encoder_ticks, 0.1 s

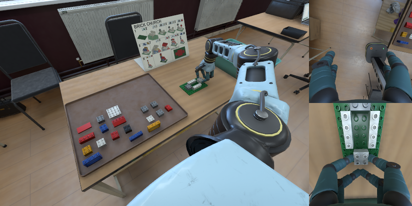R joints 87 82 -109 47 102 -70 -25, 351 -725 36, 1 -8 -100, 98 -20 3, 24, tips 19 -19 130, 19 22 131, -19 5 125, -19 -5 125. L joints 143 71 -116 107 -67 108 -54, 397 338 315, 0 0 -100, 0 -100 0, 112, tips 19 66 131, 19 -66 131, -19 -66 131, -19 66 131. Torso joints 659. Head -44 50. Camera 108 -55 555, 46 -45 -77, -70 -72 0
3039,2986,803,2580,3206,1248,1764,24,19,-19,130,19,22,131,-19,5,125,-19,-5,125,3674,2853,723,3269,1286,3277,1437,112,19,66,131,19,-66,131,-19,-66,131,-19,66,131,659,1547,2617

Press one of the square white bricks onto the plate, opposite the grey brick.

3043,2989,804,2588,3201,1247,1768,10,19,11,115,18,-25,98,-19,-23,104,-19,23,104,3674,2853,723,3269,1286,3277,1437,112,19,66,131,19,-66,131,-19,-66,131,-19,66,131,659,1547,2617
